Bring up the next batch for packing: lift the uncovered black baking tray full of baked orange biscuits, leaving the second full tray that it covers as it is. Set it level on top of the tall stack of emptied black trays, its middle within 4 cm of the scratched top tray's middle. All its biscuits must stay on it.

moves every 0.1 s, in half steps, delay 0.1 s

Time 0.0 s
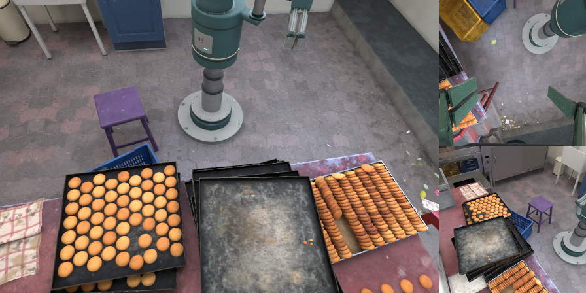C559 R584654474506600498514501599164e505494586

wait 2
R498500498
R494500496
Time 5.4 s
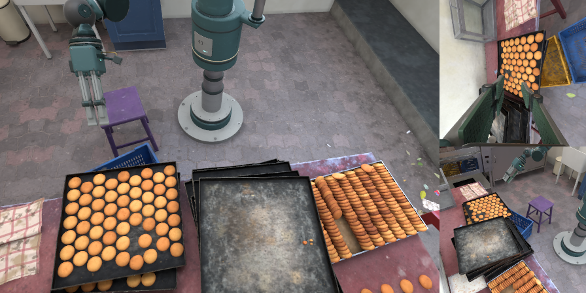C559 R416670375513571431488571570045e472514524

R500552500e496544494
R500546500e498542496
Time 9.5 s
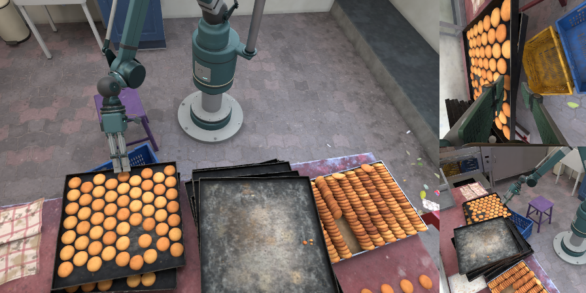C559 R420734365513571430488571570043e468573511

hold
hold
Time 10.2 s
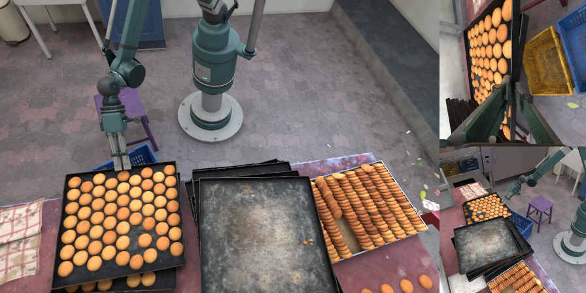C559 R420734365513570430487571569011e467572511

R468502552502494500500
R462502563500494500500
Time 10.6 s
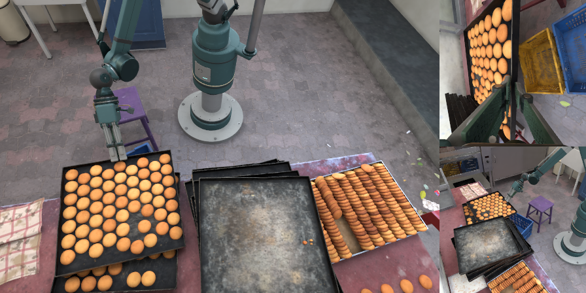C559 R413734377517570431483571568011e464571516

R457502567502494502500
R459502565502494502500
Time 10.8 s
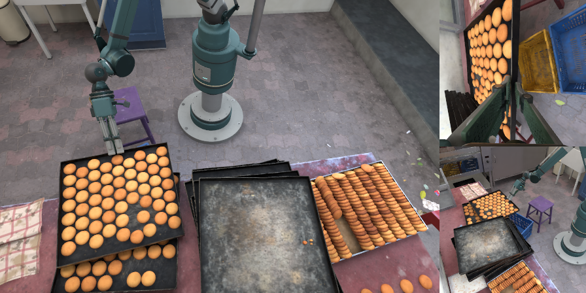C559 R409734384520570432481571568011e461571519

R466502555502496500500
R473502542502498500500
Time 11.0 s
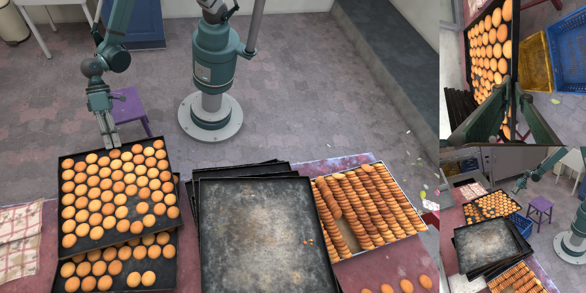C559 R404734391522570432479571567011e459570522

R484502525502500500500
R491502515
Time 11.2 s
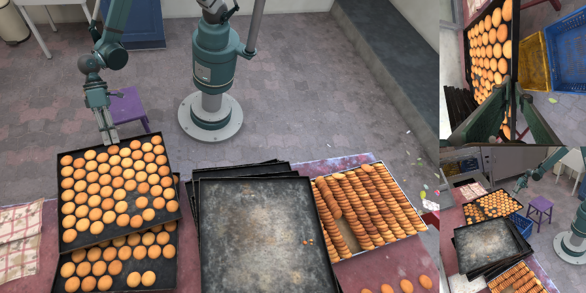C559 R402733395523570433478571567011e457570523

hold
R498502502500502500500
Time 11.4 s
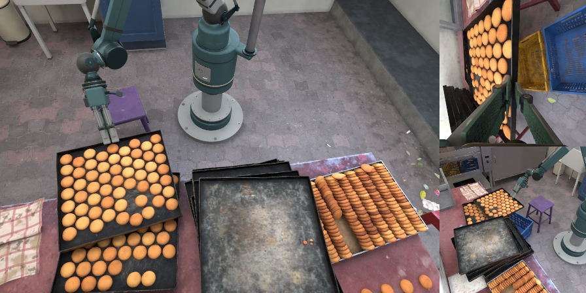C559 R402734396523571433478571567011e457570524

R498502502
hold
R500500500500500500500
hold
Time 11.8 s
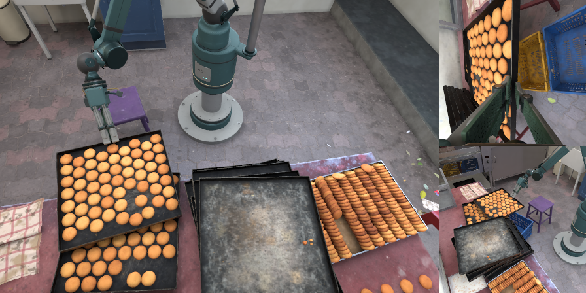C559 R402734396523571433478571567011e457570524

hold
hold
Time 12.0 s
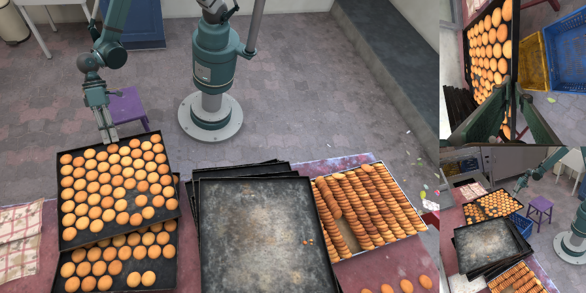C559 R402733396523571433477571567011e457570524

R500500500
R500500500500500500500
hold
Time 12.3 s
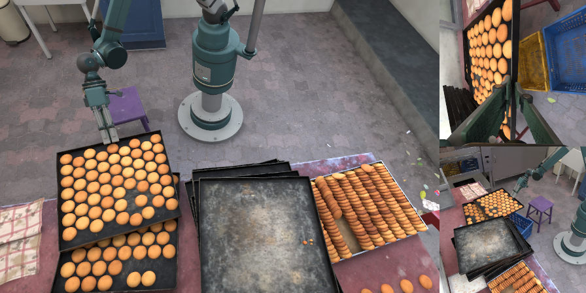C559 R402733396523571433477571567011e457570524

hold
R500500500500500500540
R500500500500500500540
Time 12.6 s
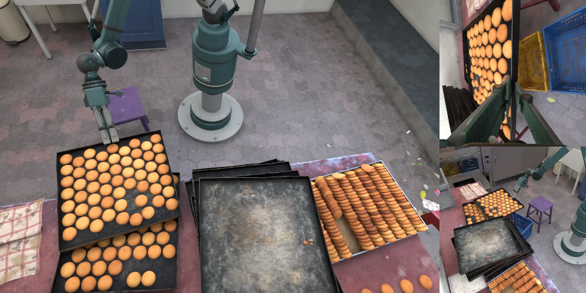C559 R402733396523571433477570567010e457570524

R500500500498500500540
R500500500498500500540
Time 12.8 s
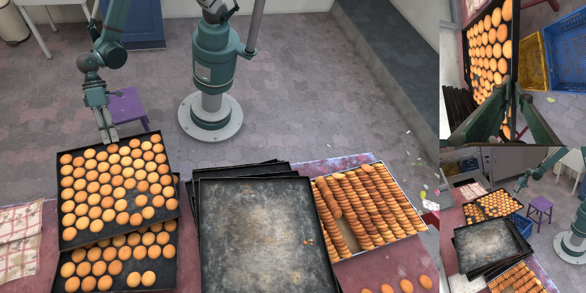C559 R402733396522571434477570568010e457570524

R500500500500500500540
R500500500500500500531
